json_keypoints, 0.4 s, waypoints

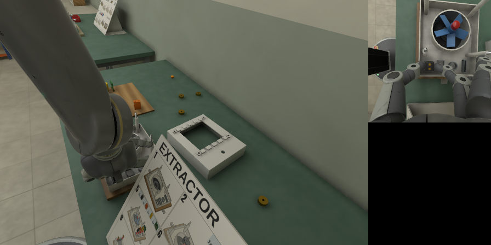R 408 -27 60, 9 41 -91, 99 -9 6, 21, tips 0 -23 176, 30 114 166, 0 21 178, -30 110 168. Base. Camera 344 -406 511, 48 62 -63, 81 -58 5
{"arm": {"points": [397.7, -77.0, 168.8, 387.9, -25.7, 58.8, 428.7, -29.2, 61.1], "thumb": [0.0, -23.5, 176.0], "index": [30.3, 113.9, 166.0], "middle": [0.0, 20.8, 178.5], "ring": [-30.3, 110.3, 167.5]}, "base": [0.0, 0.0, 0.000]}

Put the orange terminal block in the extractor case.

{"arm": {"points": [404.6, -62.4, 238.5, 386.4, -12.4, 126.9, 445.3, -18.1, 130.5], "thumb": [0.0, -32.4, 176.0], "index": [30.3, 122.5, 159.4], "middle": [0.0, 30.4, 178.4], "ring": [-30.3, 120.3, 160.5]}}
